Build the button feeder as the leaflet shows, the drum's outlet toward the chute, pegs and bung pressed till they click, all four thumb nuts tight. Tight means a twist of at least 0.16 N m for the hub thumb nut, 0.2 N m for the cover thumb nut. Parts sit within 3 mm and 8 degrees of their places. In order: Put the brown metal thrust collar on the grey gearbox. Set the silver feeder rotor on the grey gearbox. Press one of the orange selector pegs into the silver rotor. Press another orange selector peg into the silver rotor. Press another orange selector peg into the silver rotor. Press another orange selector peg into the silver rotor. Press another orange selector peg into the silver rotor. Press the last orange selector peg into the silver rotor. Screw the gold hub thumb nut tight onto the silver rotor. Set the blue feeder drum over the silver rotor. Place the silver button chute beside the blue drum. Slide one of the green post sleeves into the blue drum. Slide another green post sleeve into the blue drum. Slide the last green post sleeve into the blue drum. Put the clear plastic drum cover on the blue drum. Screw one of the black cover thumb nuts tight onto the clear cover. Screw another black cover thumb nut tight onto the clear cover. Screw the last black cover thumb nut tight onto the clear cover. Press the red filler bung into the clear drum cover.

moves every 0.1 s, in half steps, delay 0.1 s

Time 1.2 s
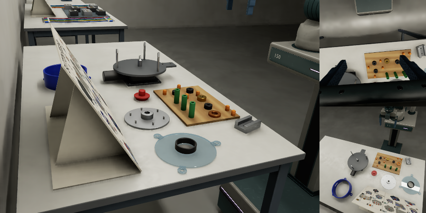C525 R569536529500600500537500407110e643436551

hold
R500494500
R500482500e500482500
R500472500e498468499
R500472500e498468499
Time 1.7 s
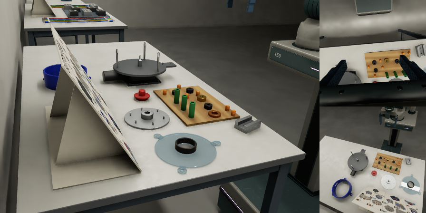C525 R569533529500600500537500407110e643433551

R500486500e500482500
hold
hold
hold
R500498500
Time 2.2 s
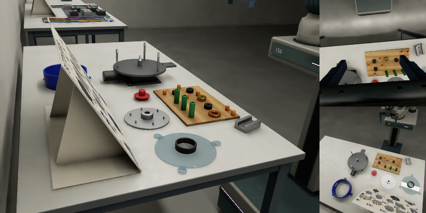C525 R569531529500600500537500407110e643431551

R500498500500500500460
R497510489500498500460
R490526472500494500460
R481544452500490500480
R474560436500486500500
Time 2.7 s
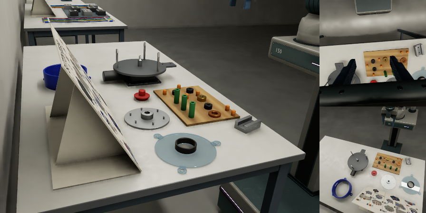C525 R567534525500600500539500408049e637432548

R470568426500484500500
R471572424500482500500
R471572424499480502500
R471572422499478502500
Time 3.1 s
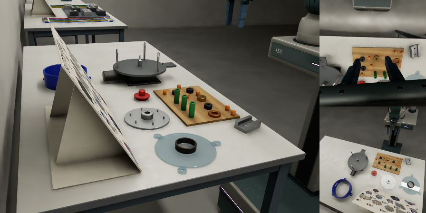C525 R561550509500600500551500414050e621438539

R470572422500480500500
R470572422500480500500
R471574424498480501500
R471574424498480501500
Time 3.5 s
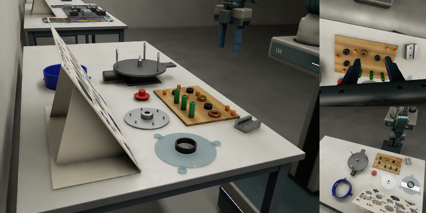C525 R555566492501600500564500423050e606449527

R472576429499480502500
R474580429500480500500
R477584437500484500500
R479584445499486502500
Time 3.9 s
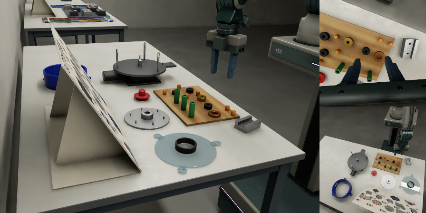C525 R549583476501600500574500433050e594464515

R484574464499490502500
R491558481
R496534493498498501500
hold
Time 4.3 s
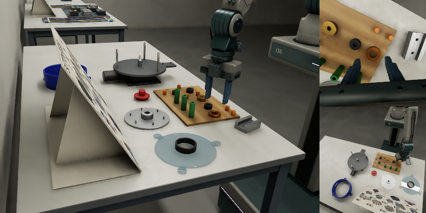C525 R547598469500600501578500437050e589474509

hold
R499498502
hold
hold
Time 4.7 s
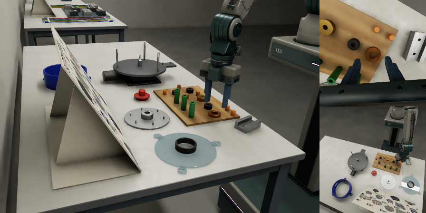C525 R546598469500600500578500438050e589474509

R500512500
R502524501502500501500
R502530501
R502530501
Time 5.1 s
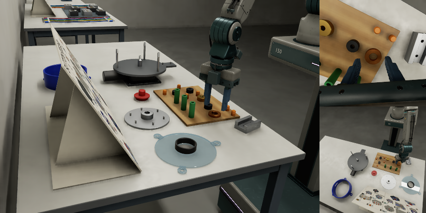C525 R547602469500600500578500438050e588477508

R500528500
R500524500
R500514500
hold
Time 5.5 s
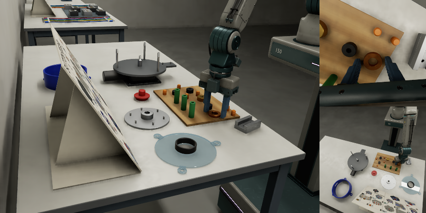C525 R547607469500600500578500438050e586480506

hold
R502500501500500500460
R502500501500500500460
R500500500500500500460
R499500502500500500490
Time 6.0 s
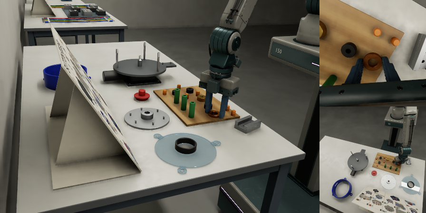C525 R547607469500600500578500438039e586480506

R499500502500500500490
R500500500500500500490
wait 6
R496476505
R490450512
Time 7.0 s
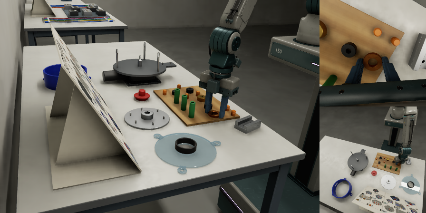C525 R546606469500600501578500438039e587479507

R473430534
R455424557
R439428577
R431436588
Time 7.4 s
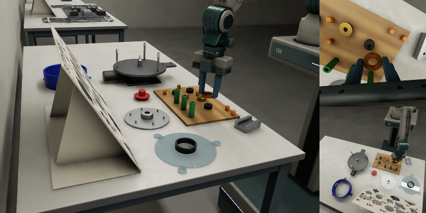C525 R537590480500600500578501438039e587470518

R426444592
R425448596
R424454598501500498500
R422458598
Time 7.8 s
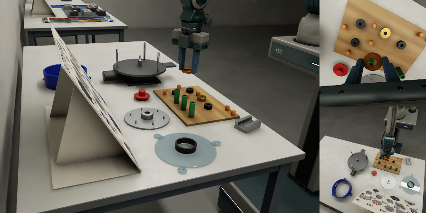C525 R521579501500600500578500438039e583467532

R422464598
R422466599
R421470601
R420478603
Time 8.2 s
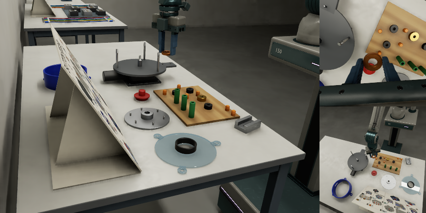C525 R504571523501600500578500438039e577471544

R421490601
R422502598
R432524586
R445542571
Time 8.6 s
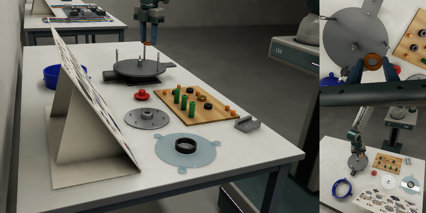C525 R487572543501600500578499438039e569485553

R463548545
R483544522
R494526506
hold
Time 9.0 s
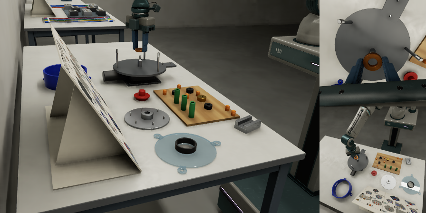C525 R482580550501600500578500438039e565495556

R500500500
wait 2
R502504499
R502508499498500499500
R502510499
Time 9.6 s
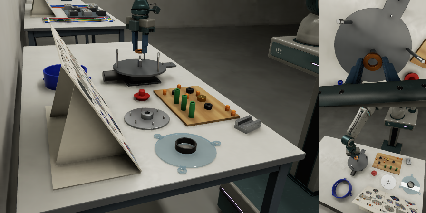C525 R482581550501600500578499438039e565495556

R502510499
R502510499499500502500
R500508500
R500506500
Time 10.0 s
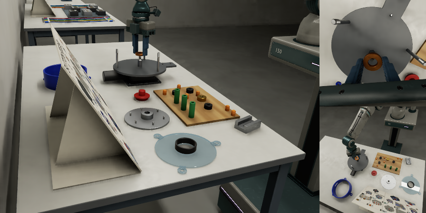C525 R482584550500600499578500438039e565495556

R500506500
R500506500
R500508500
R500510500
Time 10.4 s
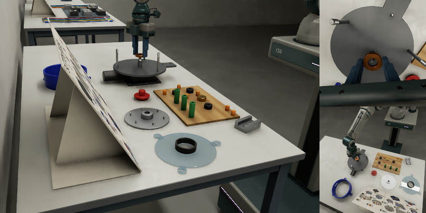C525 R482585550500600499578500438039e564496556

R500510500
R500510500
R502512501
R502512501
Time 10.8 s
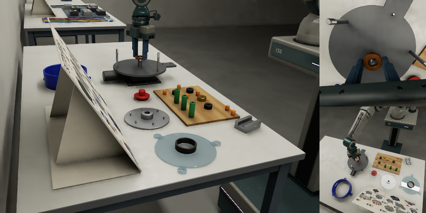C525 R482588550500600499578500438039e564498556

R500510500
R500510500
R501512498
R501510498
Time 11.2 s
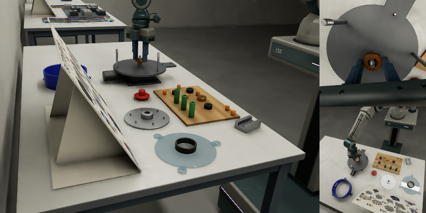C525 R482590550500600499578500438039e564499556

R501510498
R501512498
R502512499
R502510501
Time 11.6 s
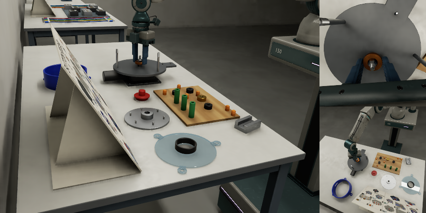C525 R482593550500600500578500438039e563500556

R502510499
R501512498
R501510498
hold
